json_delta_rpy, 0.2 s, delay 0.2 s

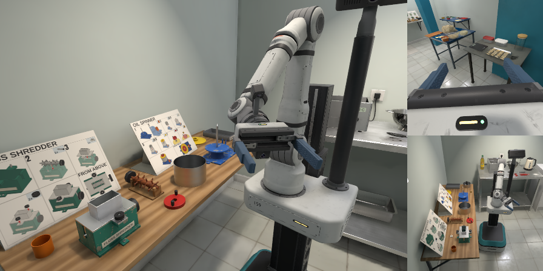R 457 147 379, 62 76 -17, 78 -63 3, 110. Base. Camera 801 279 542, -69 -65 -31, -68 73 -2

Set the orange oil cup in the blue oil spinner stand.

{"arm": {"position": {"x": 3.0, "y": -5.5, "z": -3.1}, "rotation": {"roll": -0.1, "pitch": 0.5, "yaw": -1.5}}, "base": {"forward": 0.9, "left": 0.0, "turn_left": 0.0}}
